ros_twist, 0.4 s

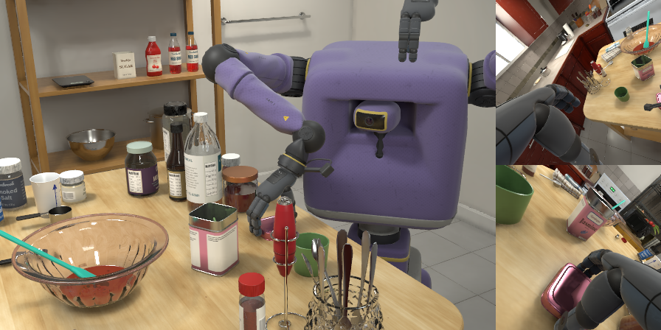R 544 -192 18, -1 0 -100, 71 -71 -1, 77, tips 17 -4 106, 26 88 107, 7 88 107. L 471 62 384, 0 0 -100, -100 0 0, 83, tips 17 11 104, 26 -92 107, 7 -92 107. Camera 1648 88 552, -90 -28 -33, -29 96 -2

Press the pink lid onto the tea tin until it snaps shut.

right_twist: {linear: {x: 0.007, y: -0.001, z: 0.074}, angular: {x: -0.01, y: 0.00, z: 0.05}}
right_gripper: {position: 0.061}
right_thumb: {thumb_x: 0.001, thumb_y: 0.026, thumb_z: -0.005}
right_index: {index_x: 0.000, index_y: -0.021, index_z: -0.002}
right_middle: {middle_x: 0.000, middle_y: -0.012, middle_z: -0.001}
left_twist: {linear: {x: 0.000, y: 0.000, z: 0.000}, angular: {x: 0.00, y: 0.00, z: 0.00}}
left_gripper: {position: 0.083}
left_thumb: {thumb_x: 0.000, thumb_y: 0.000, thumb_z: 0.000}
left_index: {index_x: 0.000, index_y: 0.000, index_z: 0.000}
left_middle: {middle_x: 0.000, middle_y: 0.000, middle_z: 0.000}
